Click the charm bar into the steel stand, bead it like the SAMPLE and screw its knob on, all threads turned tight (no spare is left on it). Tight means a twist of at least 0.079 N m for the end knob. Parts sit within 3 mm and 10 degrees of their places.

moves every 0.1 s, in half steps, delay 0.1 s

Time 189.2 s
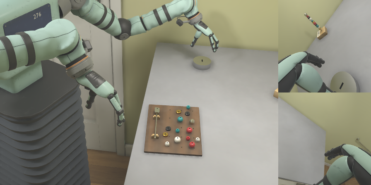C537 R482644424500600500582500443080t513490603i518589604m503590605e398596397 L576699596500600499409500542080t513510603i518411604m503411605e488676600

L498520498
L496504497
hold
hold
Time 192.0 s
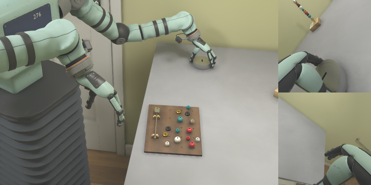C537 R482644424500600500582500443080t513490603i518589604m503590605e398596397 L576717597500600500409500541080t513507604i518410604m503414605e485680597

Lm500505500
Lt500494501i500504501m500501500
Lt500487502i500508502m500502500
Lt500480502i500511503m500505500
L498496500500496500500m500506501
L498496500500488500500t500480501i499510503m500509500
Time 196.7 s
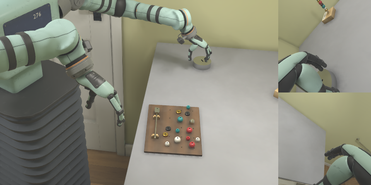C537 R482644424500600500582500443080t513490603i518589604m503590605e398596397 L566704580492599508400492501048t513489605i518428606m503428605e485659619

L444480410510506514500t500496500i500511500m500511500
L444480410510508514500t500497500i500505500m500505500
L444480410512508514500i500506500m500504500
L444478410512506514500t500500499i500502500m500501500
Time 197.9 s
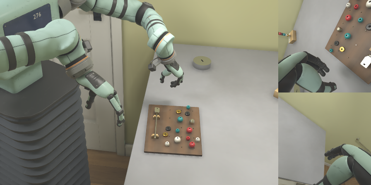C537 R482644423500600500582500443080t513490603i518589604m503590605e398596397 L529694522469587537408463509026t513480605i518441605m503442605e515649580

L466524448507502509500e512494437
L479540468503502505500e498518461
L490542488500502502500
L496532499
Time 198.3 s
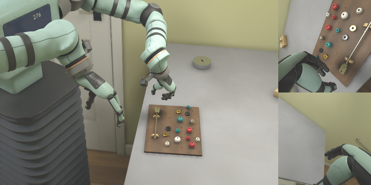C537 R482644423500600500582500443080t513490603i518589604m503590605e398596397 L522699512465584542410458509026t513480605i518441605m503442605e516649571

hold
hold
hold
L499510496
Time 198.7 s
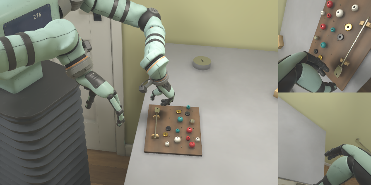C537 R482644423500600500582500443080t513490603i518589604m503590605e398596397 L522704512465584542410457510026t513480605i518441605m503442605e515652571

L497524491
L495532493
L497534495
L496528497
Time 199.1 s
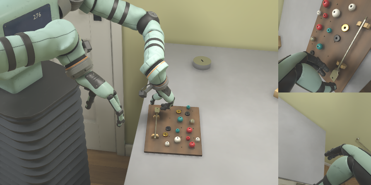C537 R482644423500600500582500443080t513490603i518589604m503590605e398596397 L522709511465584542410457510026t513480605i518441605m503442605e513656569

L498520502498500498500
L498510502
hold
hold
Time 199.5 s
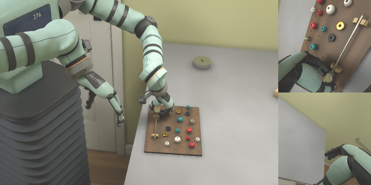C537 R481644423500600500582500443080t513490603i518589604m503590605e398596397 L522714510465584541410458510026t513480605i517442605m503442605e512659569

Lt500493499i500504500m500505500
hold
Li500504500m500505500
Lt500496500i500504500m500505500
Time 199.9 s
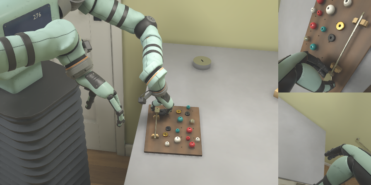C537 R482644423500600500582500443080t513490603i518589604m503590605e398596397 L522714510465584541410458510016t513474604i517446605m503446605e512659569

Lt500497500i500504500m500505500
Lt500497500i500504500m500505500
Lt500496500m500500499
Lt500496500i500499500
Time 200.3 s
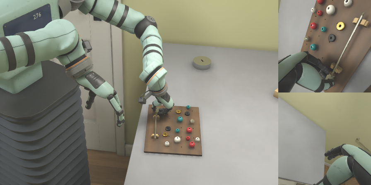C537 R482644423500600500582500443080t513490603i518589604m503590605e398596397 L522714510465584541410458510010t513472604i517449605m503450606e512659569

Lt500498499i500501499m500502499
Lt500493497i500505498m500505499
Lt500495498i500505499
hold
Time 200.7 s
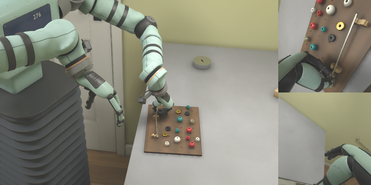C537 R481644423500600500582500443080t513490603i518589604m503590605e398596397 L522714510465584541410458510002t513467603i518452604m503453604e512659569

L498488500i500502500
L498470500t501496499i500503499e504490499
L504456511496498499500t501495499i500504499m500502500
L516448529490492498500t501494498i500505498
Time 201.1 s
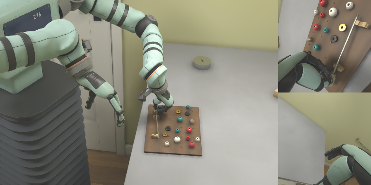C537 R482644423500600500582500443080t513490603i518589604m503590605e398596397 L522709511465585540410458510000t514466603i518452605m503454604e513657571

L527454547482486497500t500493498i499506498m500503500
L534474562476482496500t500492497i499507498m500503499
L539486571475478494500t500490496i499508497m501503498e473500593
L541490573475478494500t501489496i500509497m501504499
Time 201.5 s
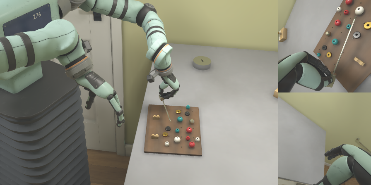C537 R482644423500600500582500443080t513490603i518589604m503590605e398596397 L530702523464591520407463504000t513466603i517453605m503455604e510653589

L539490571473480494500t501488495i500510496
L539490571473478494500
L539490571475478494500m500504498
L539490571475478494500e456484570
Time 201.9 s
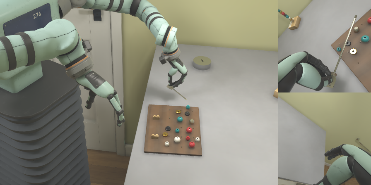C537 R482644423500600500582500443080t513490603i518589604m503590605e398596397 L539701538467594495406467496000t513465603i518454605m504456605e502649608

L539490571473478494500
L539490571473480494500t501493498i499506498m500502499
L537490569473480494500t501495498
L537492569473478492500t501494498i499504498m500502499
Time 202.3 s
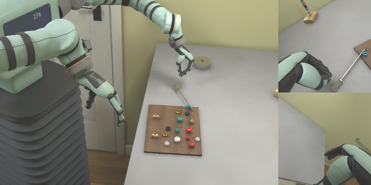C537 R482644424500600500582500443080t513490603i518589604m503590605e398596397 L549699553474592471406469488000t513461602i518457604m504457604e491645621

L536492567475478492500t500505502i500498501m500500501e458504532
L522494542485486495500t500503503i500502501m500501501
Li500502501
Lt501499501i500504500
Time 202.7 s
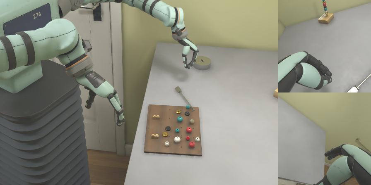C537 R482643424500600500582500443080t513490603i518589604m503590605e398596397 L555698562481588457406471481000t512464604i518455606m504457605e485645626

L498496498500500500500t501497499i500504499m500502499
Lt501496498
hold
L496498501502500498500t501497499
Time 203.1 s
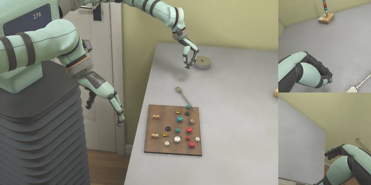C537 R482644423500600500582500443080t513490603i518589604m503590605e398596397 L555698562481588457406470481000t512464604i518457606m504458605e485645626

L493498495511498496500t501501500i500499499m500498500
L488498488519498493500t500508501i500492500m500492501
L486500484526498490500t500513501i500488501m500488501
L484502483532496487500t500512500i500488500m500489500
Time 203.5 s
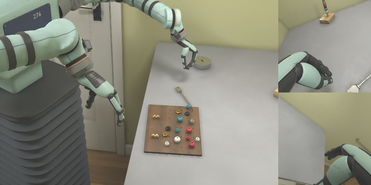C537 R482643424500600500582500443080t513490603i518589604m503590605e398596397 L553699561485593466405476478002t512468604i518453605m504454605e487644625

L483502481535496485500m500492500
L483502481533496485500
L483502483532496487500m500498500
L484502483534496487500
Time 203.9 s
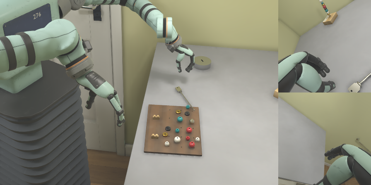C537 R482644423500600500582500443080t513490603i518589604m503590605e398596397 L550701557497600494405495470021t512477604i518443605m504444606e493648619

L485504481534496487500
L485504481534496487500
L483504481534496487500
L483504481533496485500
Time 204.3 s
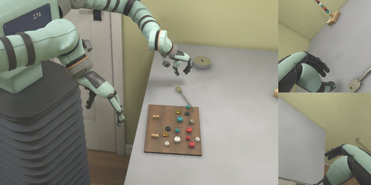C537 R482644423500600500582500443080t513490603i518589604m503590605e398596397 L548702554507598520406513468021t512478604i518443605m504443605e498656609

L484506483533496485500
L486508484532496487500
L488518488526498490500
L491524492515498494500
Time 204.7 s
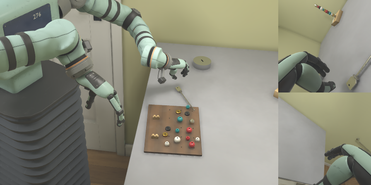C537 R482644423500600500582500443080t513490603i518589604m503590605e398596397 L545704551514590540409528470022t512478604i518443605m504443605e498665600

L494516497507500497500
hold
hold
hold
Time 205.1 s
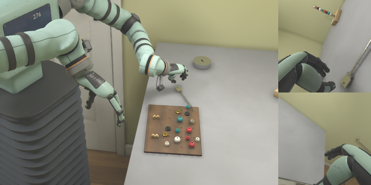C537 R482644423500600500582500443080t513490603i518589604m503590605e398596397 L545707551516588544409531471022t512478604i518443605m504443605e497669597

hold
hold
L500498502
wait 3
L499510496
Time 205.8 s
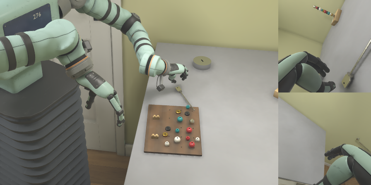C537 R482644423500600500582500443080t513490603i518589604m503590605e398596397 L545707551516588544409531471022t512478604i518443605m504443605e497669597

L500522490
L502528488
L502532490
L499526496
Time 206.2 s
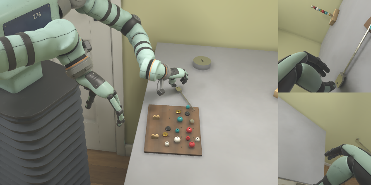C537 R482644423500600500582500443080t513490603i518589604m503590605e398596397 L546713549516588545409531471022t512478604i518443605m504443605e498670594

L498520500
hold
L496502501
Lt502502501
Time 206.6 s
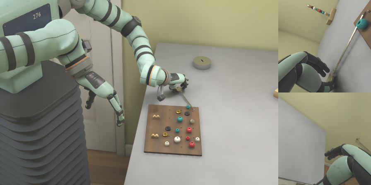C537 R481644423500600500582500443080t513490603i518589604m503590605e398596397 L546717548516588545409531471020t511476604i518443605m504443605e498670593

hold
Lt502500501i500502500m500503500
Lt501498501i500505500m500505500
Lt501497501m500505500
Lt501496500i500505500m500506500
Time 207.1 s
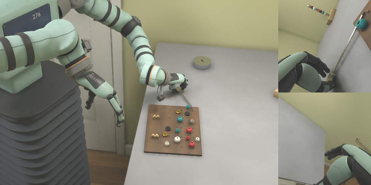C537 R481644423500600500582500443080t513490603i518589604m503590605e398596397 L545717548516588544409531471015t511474604i518446605m504447605e498670593

Lt502495500i500501500m500505500
Lt502500500m500506500
Lm500506500
Li500499500m500506500
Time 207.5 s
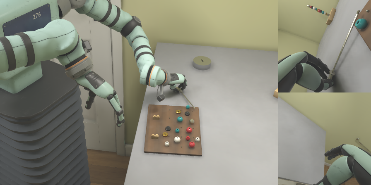C537 R482644423500600500582500443080t513490603i518589604m503590605e398596397 L546717548516588544409531471008t511471604i518448605m504453606e498670593

Lt502496499i499503499m500501499
Lt502493498i499505498m500500498
L500496502e506492501
L500482502t501495499m500501499
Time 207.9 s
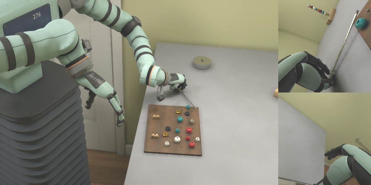C537 R482644423500600500582500443080t513490603i518589604m503590605e398596397 L546717549516588544409531471004t512470604i517449605m504455605e497670593

L500466500500502500500t500497500i500502500
L500460500t500498499i500501500
L500464502t500497499i500502500
L498478502500500500500t500501501i500500501m500502501
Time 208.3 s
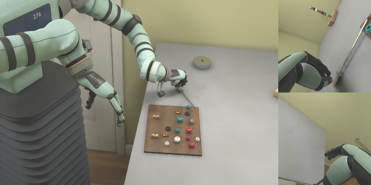C537 R482644423500600500582500443080t513490603i518589604m503590605e398596397 L546711549516588544409531472000t513465602i517452604m504456604e498669595

Lt500502502i500500501
L498496500t500501502i500501501
Lt500498501i500503501
Lt500500501i500501500m500497500
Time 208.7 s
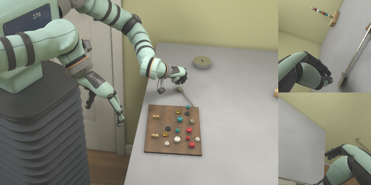C537 R482644423500600500582500443080t513490603i518589604m503590605e398596397 L546709549516588544409531472000t513466604i517453605m504458605e498669595

Lt500509500i500494500m500489500
Lt500513500i500489500m500486500
hold
hold
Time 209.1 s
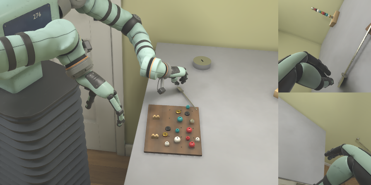C537 R482644423500600500582500443080t513490603i518589604m503590605e398596397 L546709549516588544409531472014t513474605i517447605m503447605e498669595

hold
hold
hold
hold
L500500502497500506500
